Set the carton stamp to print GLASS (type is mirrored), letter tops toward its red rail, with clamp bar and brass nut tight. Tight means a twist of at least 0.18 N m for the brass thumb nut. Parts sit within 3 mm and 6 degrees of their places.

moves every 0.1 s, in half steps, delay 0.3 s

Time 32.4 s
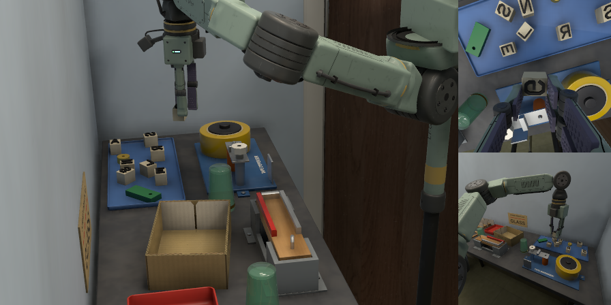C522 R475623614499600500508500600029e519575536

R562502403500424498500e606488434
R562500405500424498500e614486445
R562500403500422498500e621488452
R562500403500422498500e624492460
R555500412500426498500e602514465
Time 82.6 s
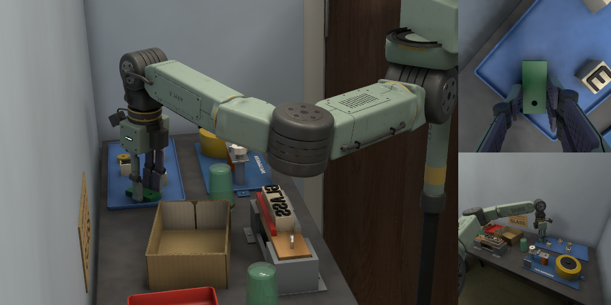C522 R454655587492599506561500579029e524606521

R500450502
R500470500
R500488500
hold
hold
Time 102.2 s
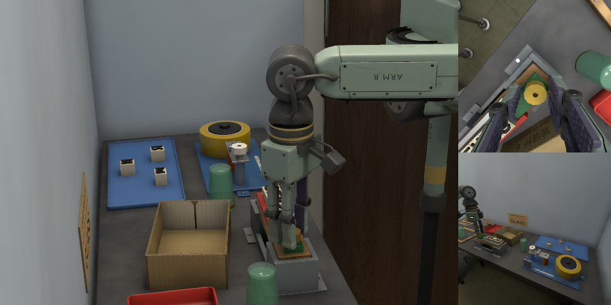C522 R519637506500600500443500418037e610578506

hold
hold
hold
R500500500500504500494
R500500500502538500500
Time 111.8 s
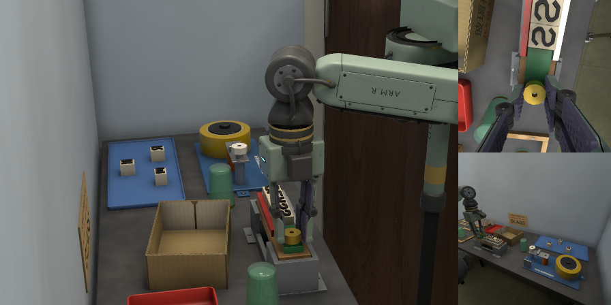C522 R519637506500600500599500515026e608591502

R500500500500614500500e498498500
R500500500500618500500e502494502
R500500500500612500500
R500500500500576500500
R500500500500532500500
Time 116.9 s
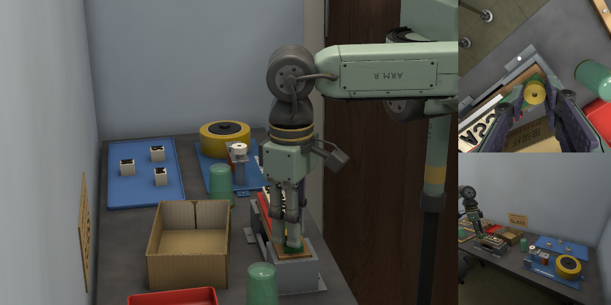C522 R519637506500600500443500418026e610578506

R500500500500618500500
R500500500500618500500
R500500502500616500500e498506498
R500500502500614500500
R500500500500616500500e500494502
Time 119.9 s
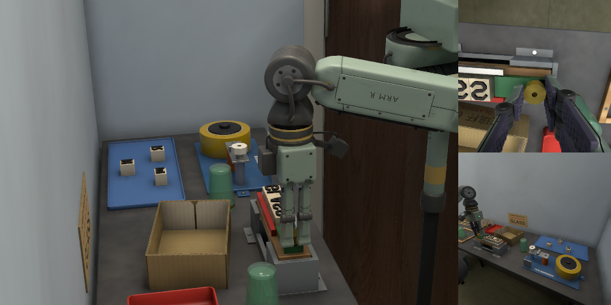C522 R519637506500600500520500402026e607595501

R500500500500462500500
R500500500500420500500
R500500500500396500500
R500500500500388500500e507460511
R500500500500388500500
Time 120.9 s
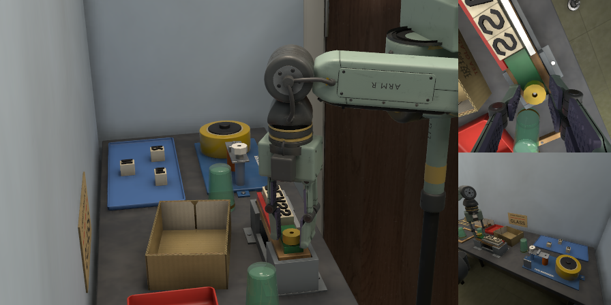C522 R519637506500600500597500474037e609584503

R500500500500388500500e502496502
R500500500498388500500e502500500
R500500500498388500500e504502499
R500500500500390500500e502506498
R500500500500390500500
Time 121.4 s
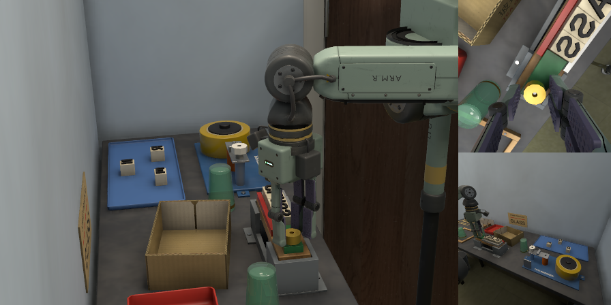C522 R519637507500600500571500571037e609579505

R500500500500386500500e500502500
R500498500500388500500
R500500500500386500500e502506498
R500500500500388500500e502500500
R500502500500386500500e501510496
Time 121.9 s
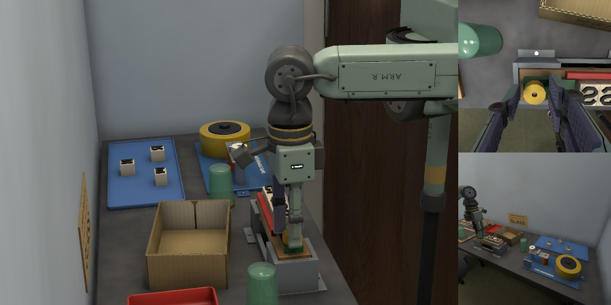C522 R519637507500600500476500597037e609579506

R500500498500388500500e500500500
R500500500500386500500e500496502
R500498500500388500500e500500500
R500500500500390500500e500504498
R500500500500388500500e500504498
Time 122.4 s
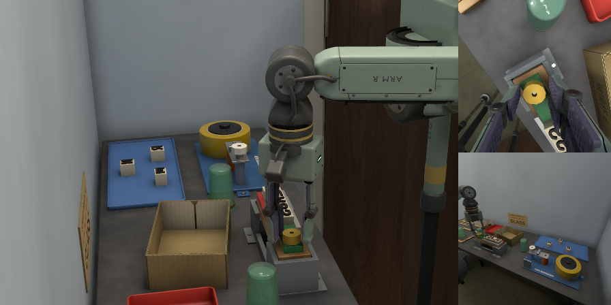C522 R519637506500600500404500528037e609579505

R500500500500388500500
R500500500500410500500
R502500500500436500484e499480508
R500500500500466500500
R500500500
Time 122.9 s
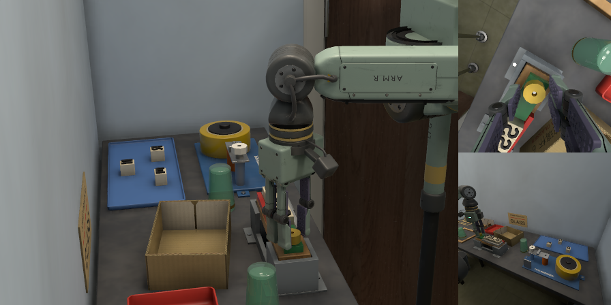C522 R519637506500600500427500432037e610578506

hold
hold
hold
R500500500500504500493
R500500500500538500504
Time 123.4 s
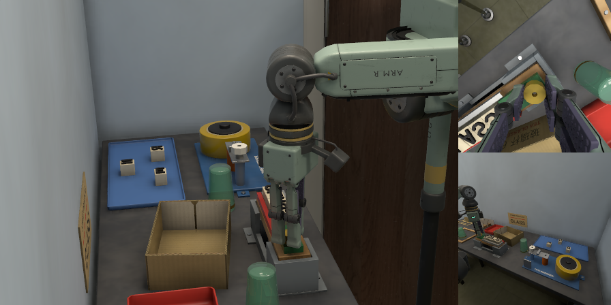C522 R519637506500600500451500413026e610575507

R500500500500584500500
R500500500500610500500
R500500500500616500500
R500500500500616500500e494546485
R500500500500616500500
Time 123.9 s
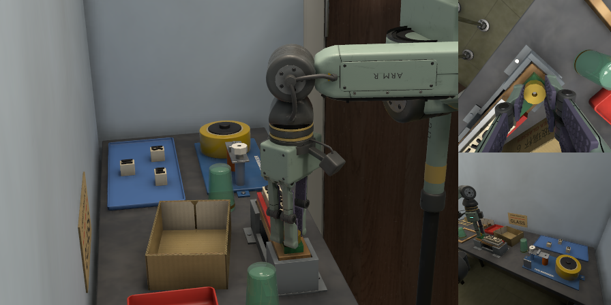C522 R519637506500600500427500431026e610578506

R500500500500616500500
R500500502500614500500e495524493
R500500502500614500500e496504499
R500500500500618500500
R500500500500618500500e500492502
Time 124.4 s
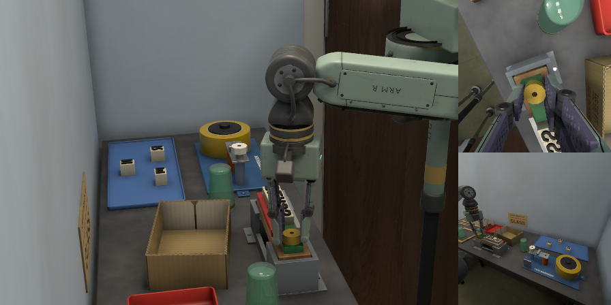C522 R519637506500600500405500531026e609589502

R498500500500616500500e500492502
R500500500500618500500e496504499
R500500500500614500500e498498500
R500500500500618500500
R500500500500618500500e500494502
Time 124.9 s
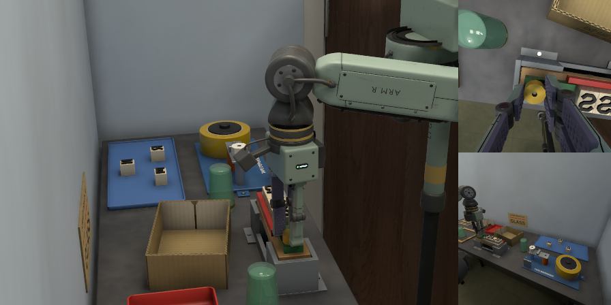C522 R519637506500600500482500598026e608590502

R498500500500616500500e500492502
R500500500500616500500
R500500500500616500500e500500500
R500500500500618500500e500500500
R500500500500618500500e500494502
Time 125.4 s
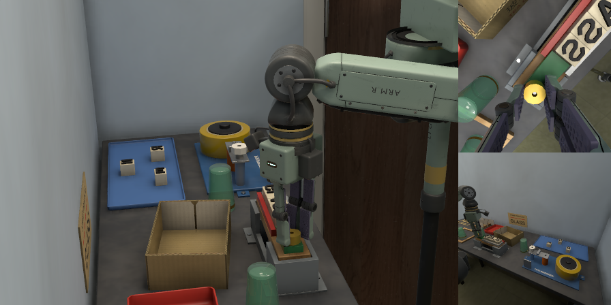C522 R519637506500600500578500563026e608590502

R500500500500618500500e500494502
R500500500500618500500
R500500500500616500500e500498500
R500500500500618500500e498498500
R500500500500614500500
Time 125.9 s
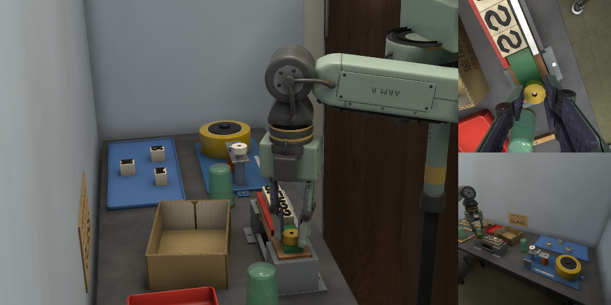C522 R519637506500600500596500472026e608590502

R500500500500580500500
R500500500500532500500
hold
hold
R500500500500500500511
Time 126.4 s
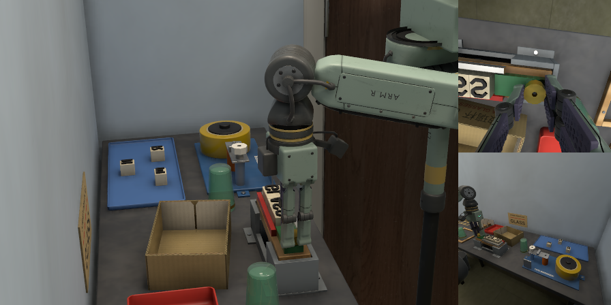C522 R519637506500600500521500402026e608593501

hold
hold
hold
R500500500500482500500
R500500500500440500500e503478506
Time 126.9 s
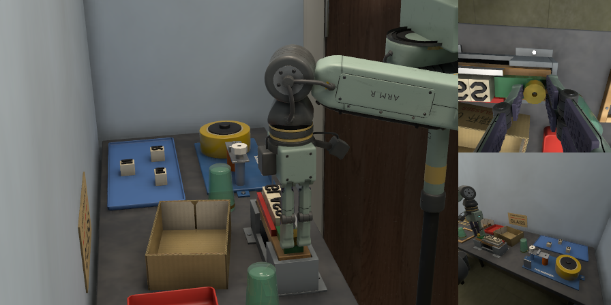C522 R519637506500600500518500402033e608593501

R500500500500406500500
R500498500500390500500
R500498500500386500500
R500500500500390500500e506458513
R500500500500390500500
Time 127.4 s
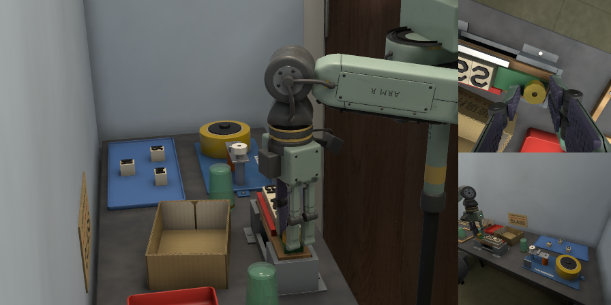C522 R519637506500600500554500416037e608590502

R500500500500390500500
R500500500500388500500e502494504
R500500500500388500500
R500500500500388500500e502506498
R500498500500388500500
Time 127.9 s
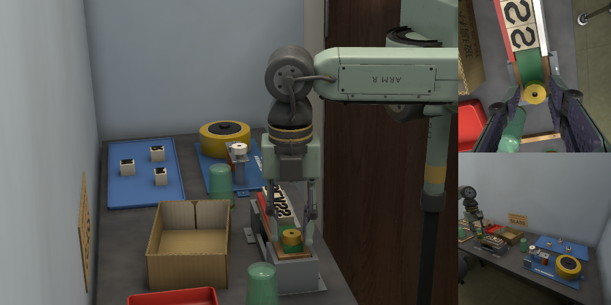C522 R519637507500600500600500504037e609579505

R500500500500390500500e502500500
R500500500498388500500e502502500
R500500500500388500500e502508498
R500500500500388500500e500502500
R500500500500386500500e500494502
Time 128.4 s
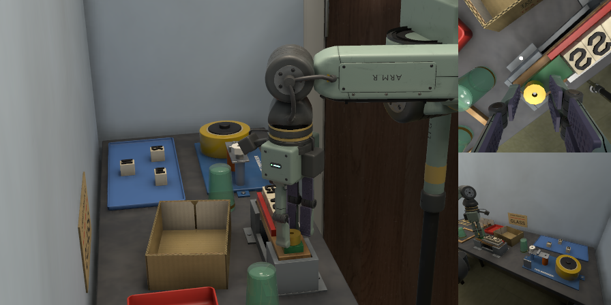C522 R519637507500600500547500588037e609579505

R500500500500388500500e500500500
R502498500500388500500e500500500
R500500500500390500500e500506498
R500500500500390500500e500494502
R500500500500388500500e500504498
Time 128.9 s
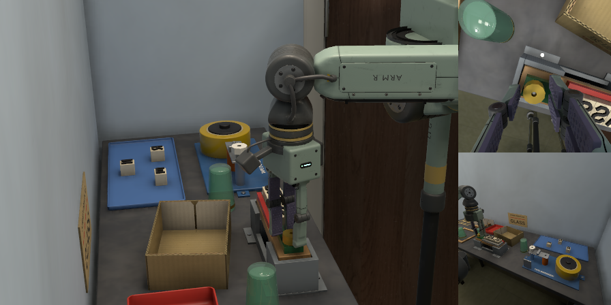C522 R519637507500600500457500590037e609579505

R500500500500396500500e500500500
R500500500500424500500
R500500500500452500478
R500500500500478500500
R500500500
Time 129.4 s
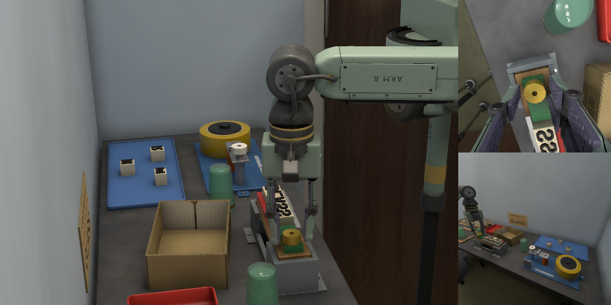C522 R519637507500600500400500502037e610580505

hold
hold
hold
R500500500500518500500
R500500500500562500500
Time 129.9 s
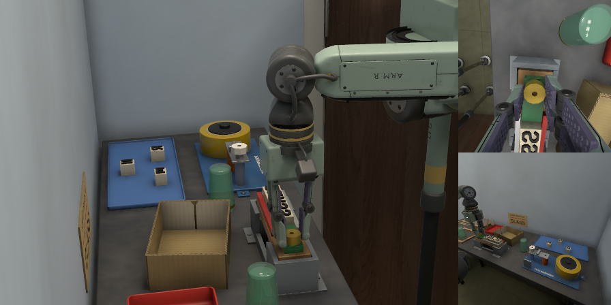C522 R519637507500600500402500479026e610577506

R500500500500598500500
R500500500500612500500
R500500500500616500500e494546485
R500500500500616500500
R500500500500618500500
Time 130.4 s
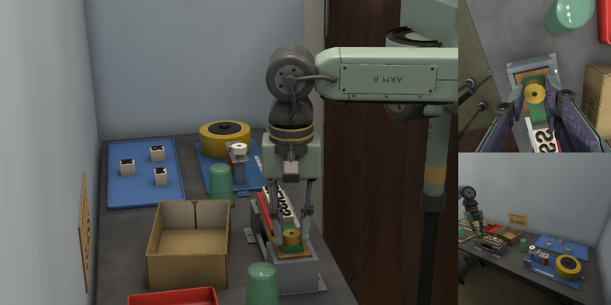C522 R519637506500600500402500519025e609581505

R500500500500616500500e498510496
R500500500500616500500e498498500
R500500500500614500500
R500500500500614500500e500494502
R500500500500616500500
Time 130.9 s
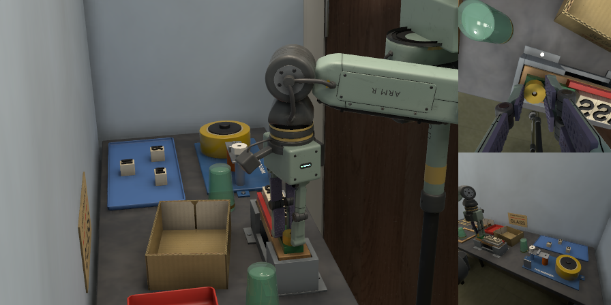C522 R519637506500600500470500595025e608590502

R500500502500616500500e498498500
R498500500500614500500e498496500
R500500500500606500500
R500500500500592500500e498506498
R500500500500574500500e501486504
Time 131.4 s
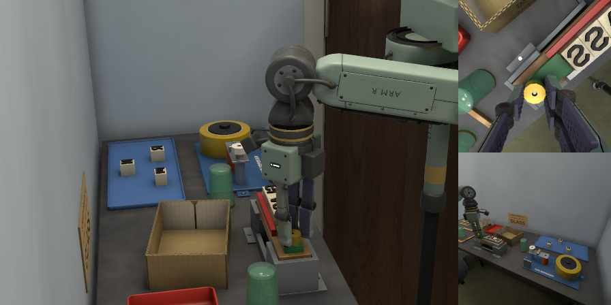C522 R519637506500600500569500572025e608590502

R500500500500558500500
R500500500500492500500e498506498
Re498504498
hold
hold
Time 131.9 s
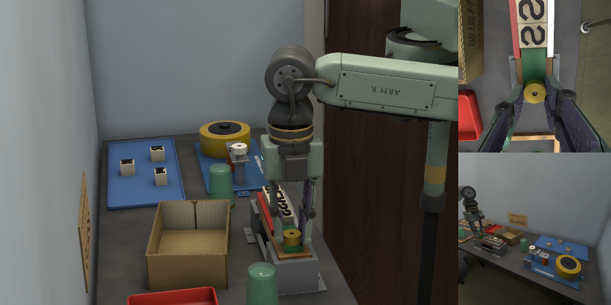C522 R519637506500600500600500504026e608590502

hold
R498500502500506500500
R498500502500512500500
R500500502
hold
hold
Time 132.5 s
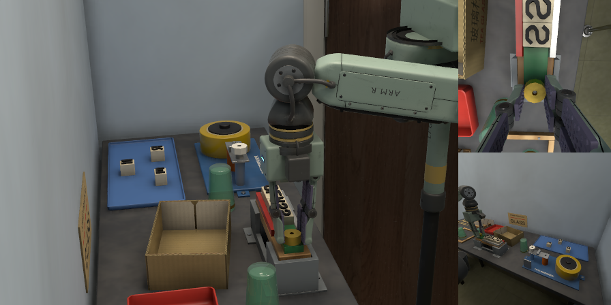C522 R519637506500600500599500517025e608590502

R500500502502502500515
hold
hold
hold
hold
hold
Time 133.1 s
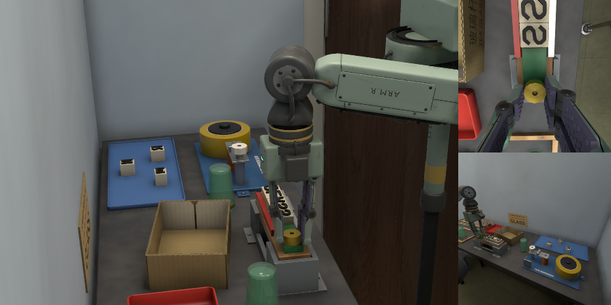C522 R519637506500600500599500512025e608591501

hold
hold
R500494500
R500482500
R500464500
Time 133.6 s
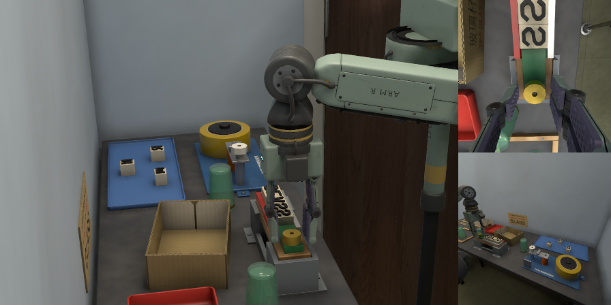C522 R519637507500600500599500511040e608591501

R502442500
R504424503500500500540
R509414511
R516416516
R523422521
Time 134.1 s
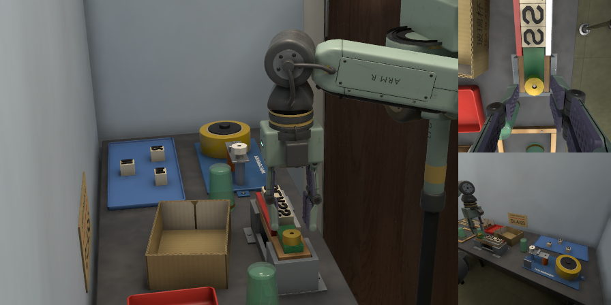C522 R519629506500600500599500511040e607587502

R525432523
R521446521
R514464514
R509478509
R505488505
